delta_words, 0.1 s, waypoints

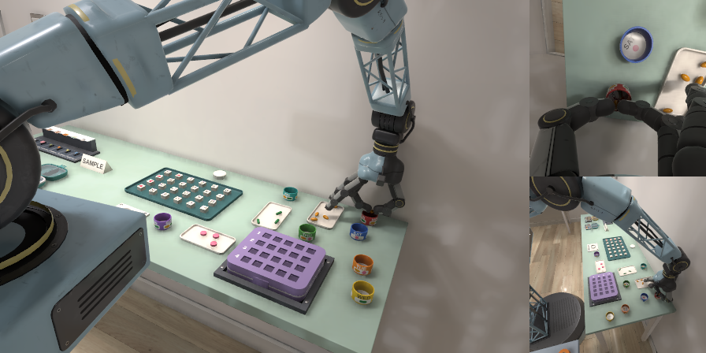R 327 514 865, 0 100 0, -94 0 34, 3, tips 0 -17 157, 30 112 167, 0 10 160, -30 112 167. Camera 552, 3 44 90, 100 -6 0

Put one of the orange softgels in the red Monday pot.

R down 2 tipaway 0 close 3t500502499i500500500m500498499r500500500
